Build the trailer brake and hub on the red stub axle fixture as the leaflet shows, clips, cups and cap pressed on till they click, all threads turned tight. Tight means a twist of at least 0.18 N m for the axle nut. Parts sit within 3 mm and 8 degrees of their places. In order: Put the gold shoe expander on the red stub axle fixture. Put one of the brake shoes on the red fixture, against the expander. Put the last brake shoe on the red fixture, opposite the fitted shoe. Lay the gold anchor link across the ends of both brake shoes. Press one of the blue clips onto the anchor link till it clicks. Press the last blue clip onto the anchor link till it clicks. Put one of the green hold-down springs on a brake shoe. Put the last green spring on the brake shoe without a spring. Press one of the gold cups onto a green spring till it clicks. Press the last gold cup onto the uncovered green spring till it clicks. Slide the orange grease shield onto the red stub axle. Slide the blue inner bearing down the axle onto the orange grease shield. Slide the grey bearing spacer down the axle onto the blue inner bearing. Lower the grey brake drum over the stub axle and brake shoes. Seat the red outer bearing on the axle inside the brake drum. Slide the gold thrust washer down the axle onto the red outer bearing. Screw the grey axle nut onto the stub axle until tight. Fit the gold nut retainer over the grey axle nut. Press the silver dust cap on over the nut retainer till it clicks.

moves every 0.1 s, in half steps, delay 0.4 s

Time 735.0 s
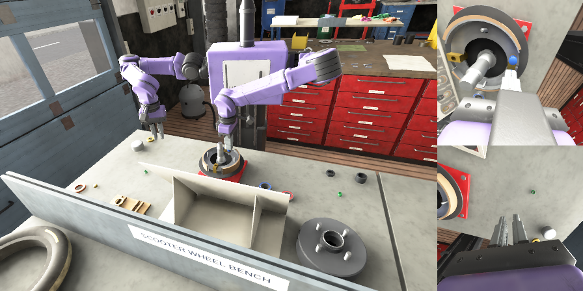C536 R429631445500600500401500487029e392577520 L501649445500600499538501593000e577562429

R451554483500572500500 L625478451502500500500
R449556483500572500500 L627482451e636502529
R447556484500572502500e500500496 L627482451e635510537
R449556485500570502500e499496490 L627482453e634514549
R455552487500568502500e499494488 L629482453e624518558
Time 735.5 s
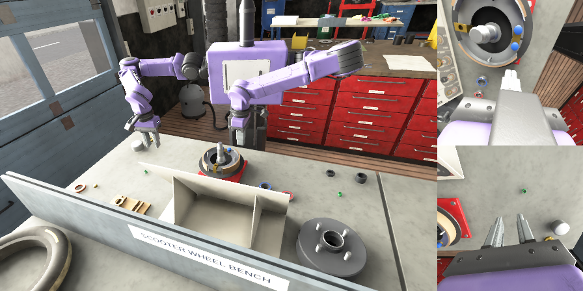C536 R421640442500600500403500526030e392581521 L516640439499600499538502593000e592558430

R461550487498560502500e499490486 L629482453e617522566
R473544490498540502500e501486486 L627482451e609526571
R486540495 L627482453e597530576
R494528500 L625482454e585532576
R498514500 L619484456e573534573
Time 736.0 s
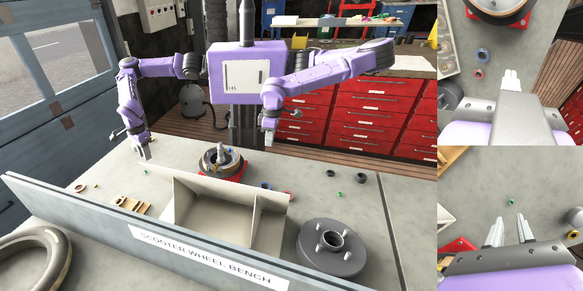C536 R411651439500600501429500570030e392581519 L542636428499600499538501593000e621560438

L596486464
L570490473502500498500
L539496485
hold
hold
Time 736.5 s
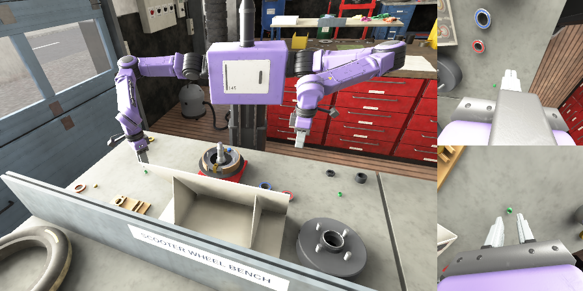C536 R408658438500600500438500579030e392579517 L567632419499600500538501593000e642566454

hold
hold
R502512500
R502528500
R502548500
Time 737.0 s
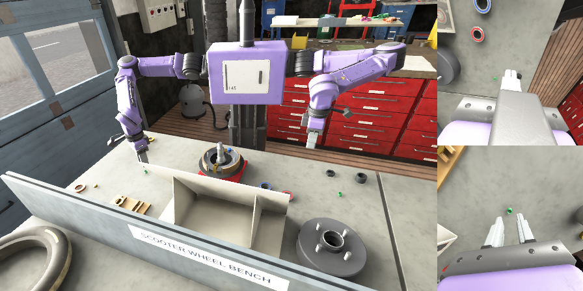C536 R408658438500600500438500578030e392579517 L574631416500600500538500593000e646569459

R502558500500500498500
R502556500
R502546500
R500528500
hold
hold
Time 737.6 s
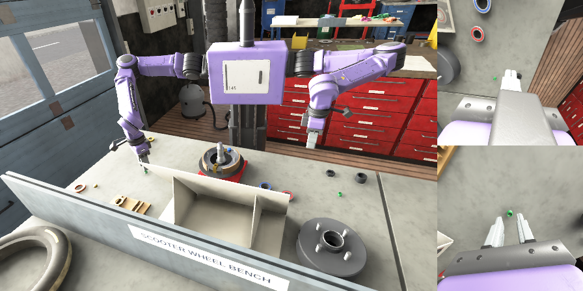C536 R409665438500600500438500579030e392576512 L574631416500600500538500593000e646569459

R500500500500500500470
hold
hold
hold
hold
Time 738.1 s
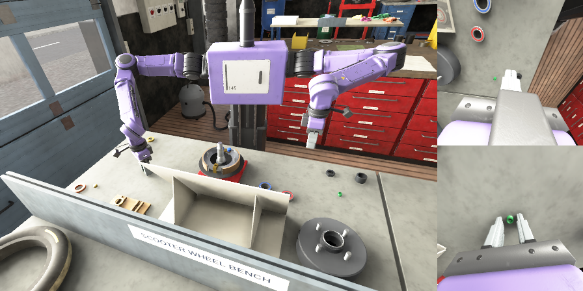C536 R409670438500600500438500578027e392575510 L574631416500600500538500593000e646569459

hold
R500484500
R502464500500502500500
R512432501500510500500
R528414502500522500500
R556422500500536500500
R586446500502548500500
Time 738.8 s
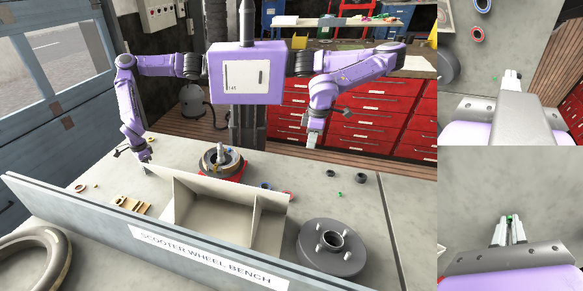C536 R409670438500600500438500578012e393575510 L574631416500600500538500593000e646569459

R612466500502554500500
R628474501502554500500
R636474501500554500500
R638474503500552498500e536422415
R638474501500554498500e544426413
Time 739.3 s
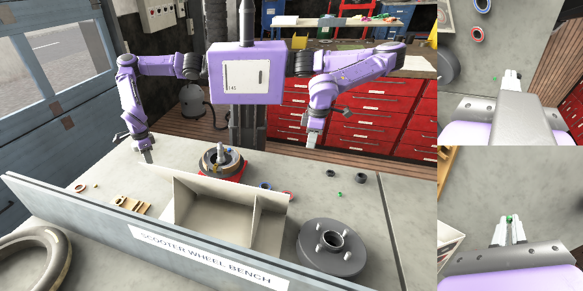C536 R416656438500600499453501588012e392575514 L574631417500600500538500593000e646569459

R638474501500552498500
R638474499500554498500
R638474501500552498500
R636474501500552498500e587438416
R628476501500548498500e587448426
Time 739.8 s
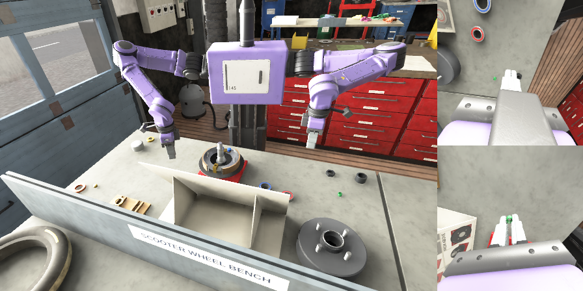C536 R443650438499600500490500599012e398559498 L574631416500600500538500593000e646568459

R598490501500536496500
R562502500500522496500
R528508500
R510506499500504498500
hold
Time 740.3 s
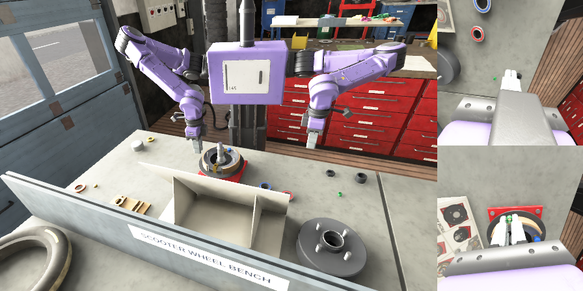C536 R474644438499600500530500595012e418542477 L574631416500600500538500593000e646569459

hold
hold
R502502498
R500506496
R500510498
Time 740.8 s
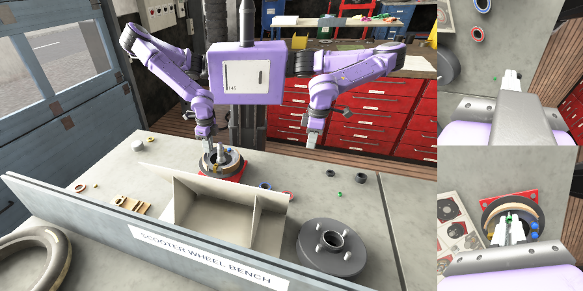C536 R479645438501600500537500593012e421542475 L574631416500600500538500593000e646569459

R500516498
R500522500498500500500
R500528500
R500530500
R500528500
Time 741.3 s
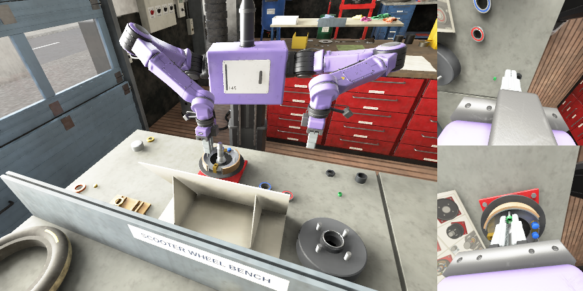C536 R480646438501600500537500593012e422542474 L574631416500600500538500593000e646569459

R500518500
hold
hold
hold
R500502500500500500510 L511510489500500500530
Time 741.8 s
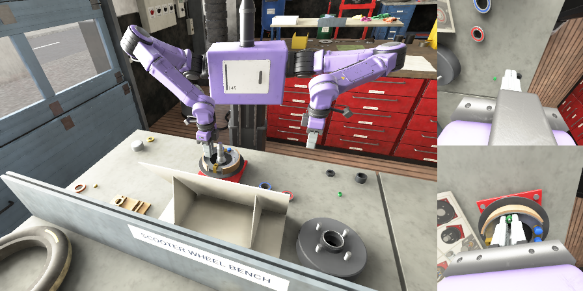C536 R480652438501600499537500593012e423544471 L574631416500600500538500593000e646569459

R500500500500500500509 L522522476
R500486500 L545544455
R496470500500498500500 L562560440
R480454501500488500500e468492536 L579574425
R458450505502476500500e447502554 L583580420498498500500
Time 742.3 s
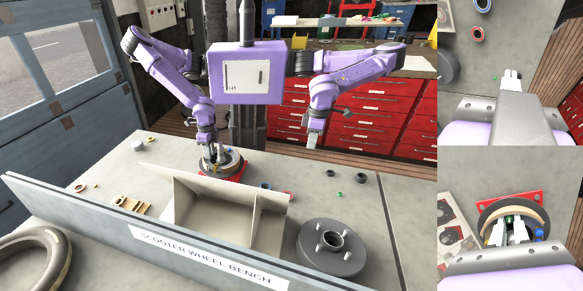C536 R480653438501600499537500593021e423544471 L576632415500600500538500593030e646569459

R424450509502456500500e423518577 L583580418
R397456513500440500500e409534600 L577580425
R379460516500428502500e402552617 L556570444498500498500
R373462519500424502500 L534558468
R373464519500424502500 L513536487
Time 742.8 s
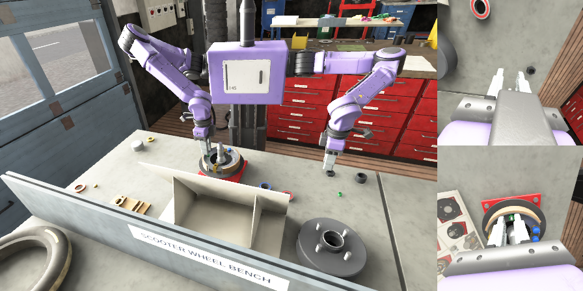C536 R474644438501600500526500597021e416544479 L591647400499600501537500593030e647574459

R375462518500424502500
R379464518500424502500e449608610
R385466516500428502500e462622595
R405474512502442502500e476610568
R430482509502460502500e489578543
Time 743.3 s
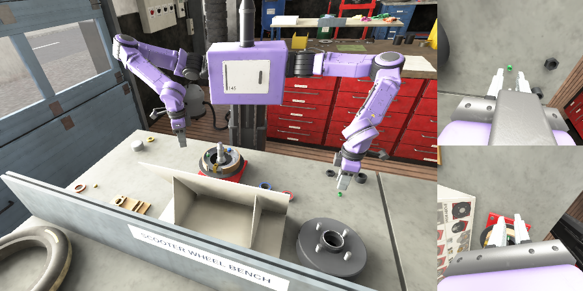C536 R448636442501600499474501597021e397558505 L598658393500600500537500593030e646577457

R460490505502478504500e495538520
R482496501500490504500
hold
hold
hold
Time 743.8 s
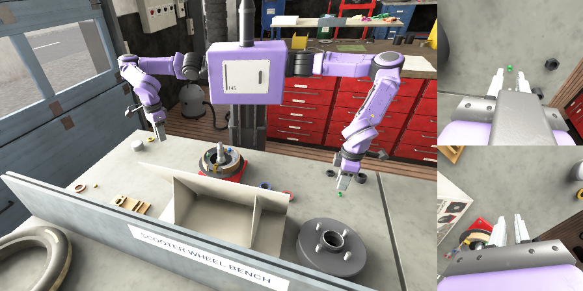C536 R430631444501600500439501579021e392578519 L598658393500600500537500593030e646577457

L500514500
L500528500
L502548500
L502558500
L500556500
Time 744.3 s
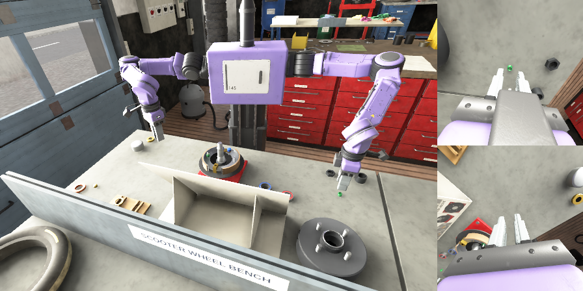C536 R430631444500600500438500578021e392578519 L598658393500600500537500593030e646577457

L500546500e493520488
L500526500
L500514502
hold
L500500500500500500470
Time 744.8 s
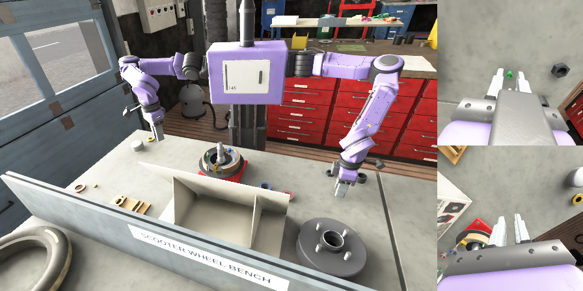C536 R430631444500600500438500579021e392578519 L598668393500600500537500593030e644579455

hold
hold
hold
hold
hold
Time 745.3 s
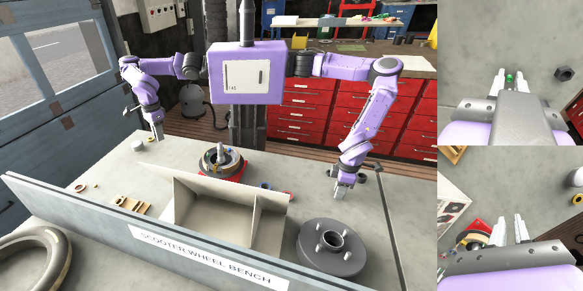C536 R430631444500600500438500579021e392578519 L598670393500600500537500593012e644581454

L498484500
L492470503
L465456512
L432456527
L398460537
L383466544
L377470546e459480457
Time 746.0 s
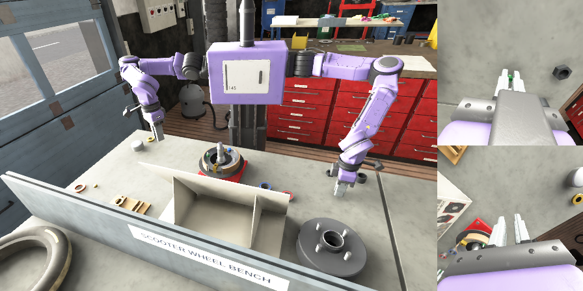C536 R430631444500600500438500579021e392578519 L598667393500600500537500593012e644580454

L377472548e453484453
L375472548
L375472548
L375472547
L375472546e420472449
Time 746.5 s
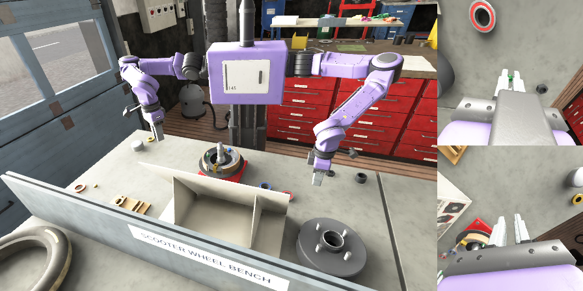C536 R429631444500600500438500579021e392578519 L576660401501600500537500593012e640575449

L375472546e415476452
L375472546e411478456
L377472546e403476460
L377472546e395478465
L375472546e392478471
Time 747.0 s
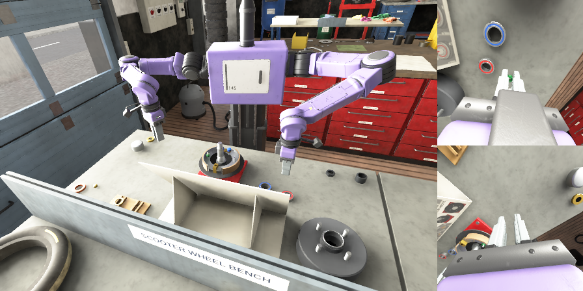C536 R430631444500600500438500579021e392578519 L548653411501600500537500593012e622569436

L375472546e390478479
L379472546e389484485
L387474544e395488493
L412486534
L443502522
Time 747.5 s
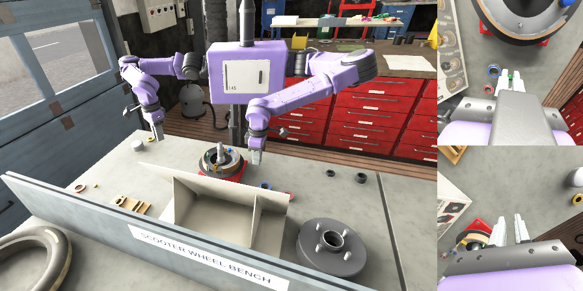C536 R430631444500600500438500579021e392578519 L524648420501600500537500593012e605565430

L475508510500502502500
R502498500 L492506503
hold
hold
hold
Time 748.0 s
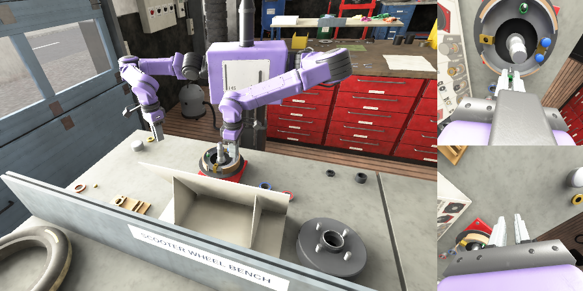C536 R429631444500600500438500579021e392578519 L505645428501600500537500593012e585563428

L498502502
L498506502
L500512502
L500516500
L502522500
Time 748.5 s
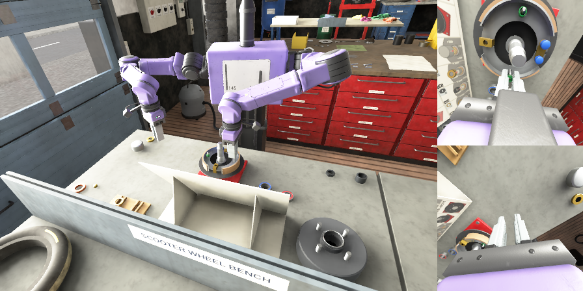C536 R430631444500600500438500579021e392578519 L504645428500600500538500593012e584563428

L500528500
L500530500
L500528500
L500518500
hold
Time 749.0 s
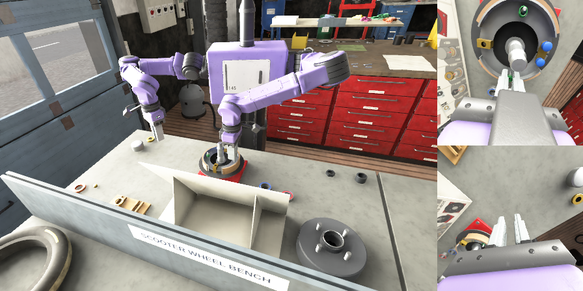C536 R430631444500600500438500579021e392578519 L504648428500600500538500593012e583564428

hold
hold
R488504495500500500511 L500502500500500500510
R471510490 L500500500500500500509
R441518480 L500486500
R416526472 L500466500e508484503
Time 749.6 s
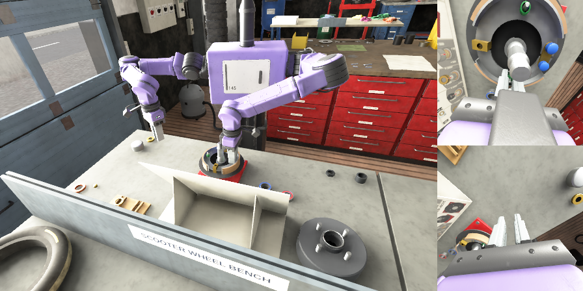C536 R430631444500600500438500579021e392578519 L504653428500600500538500593012e582567427

R395532465 L504434500e516468507
R385538464 L516412499e531458510
R381538462 L551418491e563460512
R381538460 L591444484e595470516
R381538460 L621470480e620484520
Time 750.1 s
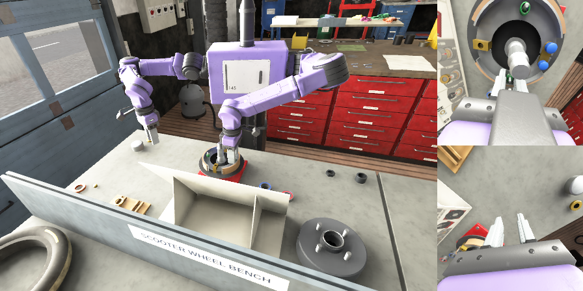C536 R420634441500600500438500579032e392580520 L504650428500600500538500593021e583564428

R383536458 L633482479e628494527
R381536458 L635486479e629502535
R379536458 L635488479e627508544
R379538460 L633486479e626512554
R381538460 L635488479e620518562
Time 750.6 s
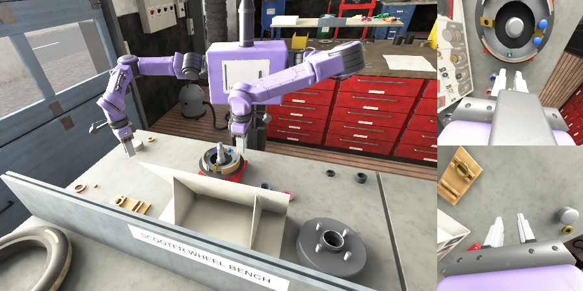C536 R397641434501600500438500579032e392576517 L515637426500600500538500593021e597559430

R385538460 L635486479e615526570
R393538461 L635488479
R424540471 L631488479
R457540483 L623488480
R485528493 L601490485
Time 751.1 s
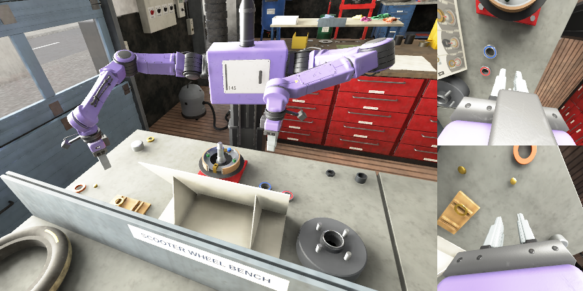C536 R372649425501600501438500579032e394570502 L543634421499600500538501593021e624560440

L573492489
L542496495
hold
hold
hold
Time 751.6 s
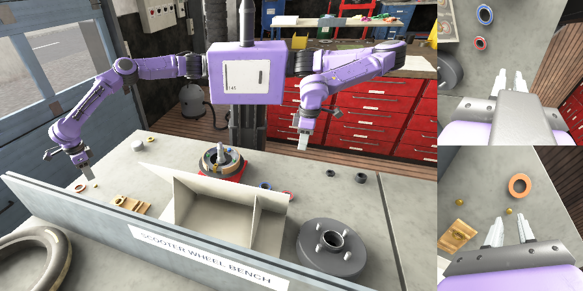C536 R358657420500600500438500579032e398574488 L569631417499600500538500593021e644567456

hold
R502514500
R502528498
R502550498
R500558496
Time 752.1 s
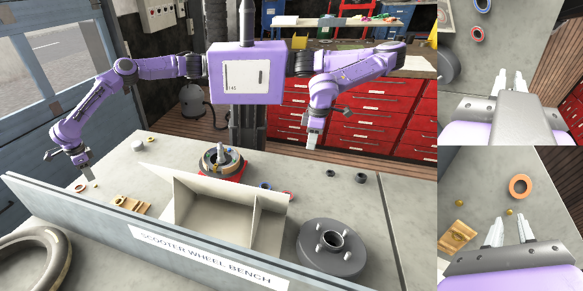C536 R358657420500600500438500579032e398574488 L574631416500600500538500593021e646568459

R500558498
R500546498
R500528500
hold
hold
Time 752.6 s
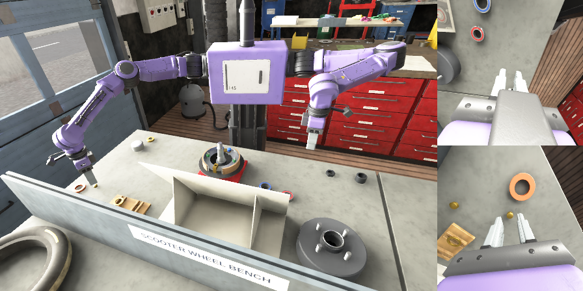C536 R358664420500600500438500579032e399577486 L574631416500600500538500593021e646568459

R500500502500500500468
hold
hold
hold
hold
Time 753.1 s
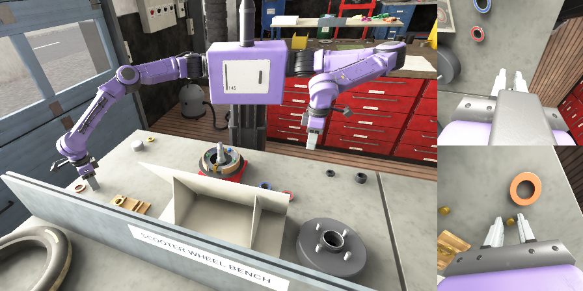C536 R358670419500600500438500579032e400580483 L574631416500600500538500593021e646568459

hold
R504482500
R512466501
R547456507
R585458514e476454564 L502500500
R622466520e475458576
R638470523
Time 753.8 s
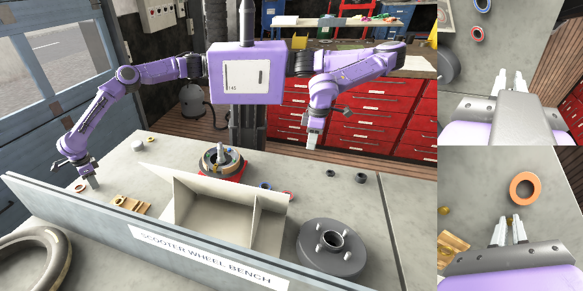C536 R358670420500600500438500579015e400580484 L574631416500600500538500593021e646568459

R644472522
R644474522
R642474523
R642476523e496492526
R642474525e499488516
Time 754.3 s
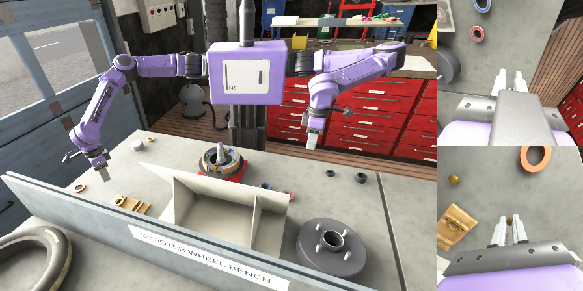C536 R375662422499600499438500579015e396571496 L574631416500600500538500593021e646568459

R644474524e504484500
R642474525
R642476523
R642476523
R644474522
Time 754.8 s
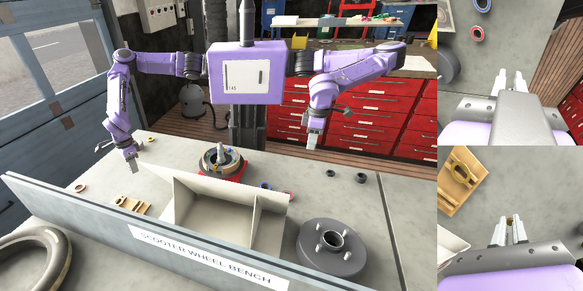C536 R404656427499600499438500578015e394568504 L574631416500600500538500593021e646568459

R644474524e532452446
R644474524e540452439
R644476524e548452433
R642476523e559448426
R642476523e567448425 L500500500
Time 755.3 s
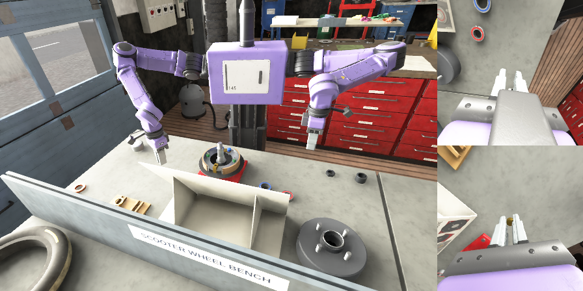C536 R434651431499600499438500579015e398560498 L574631416500600500538500593021e646568459

R634478521e573454427
R608490519
R573502513
R537508508
hold
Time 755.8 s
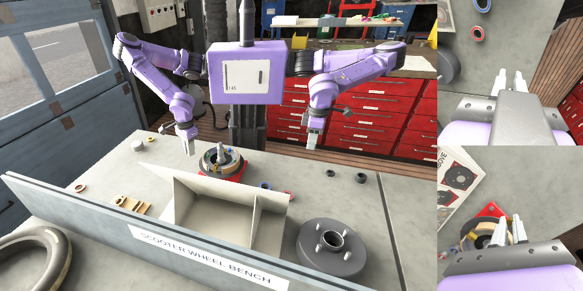C536 R463645436499600499438500579015e408549484 L574631416500600500538500593021e646568459

R502502500
hold
hold
R502508500
R502518500
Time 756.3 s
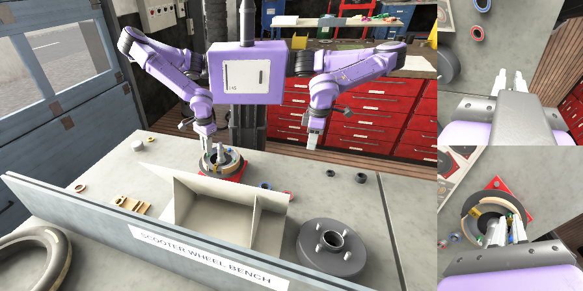C536 R478645439500600500438500579015e417545476 L575631416500600500538500593021e646568459

R500528500
R500530500
R500528500
R498534500
hold
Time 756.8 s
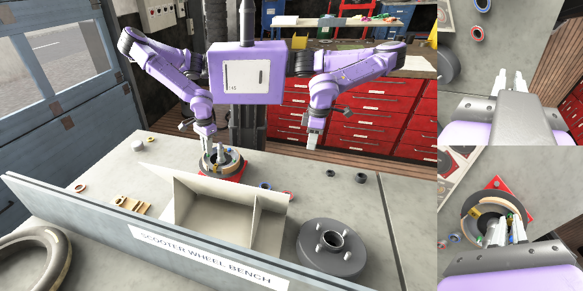C536 R478647439500600500438500578015e418546474 L575631416500600500538500593021e646568459

hold
hold
R500506498
R500498498
R500496498
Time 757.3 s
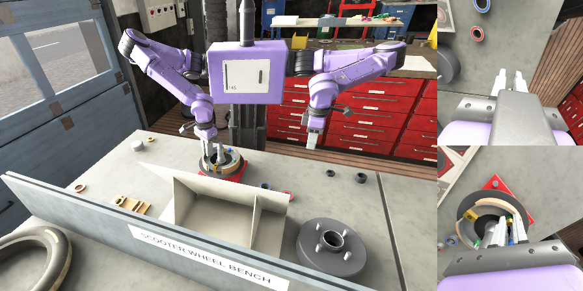C536 R478650439500600500438500579015e419547473 L574630417500600500538500593021e646568459

hold
hold
hold
hold
hold
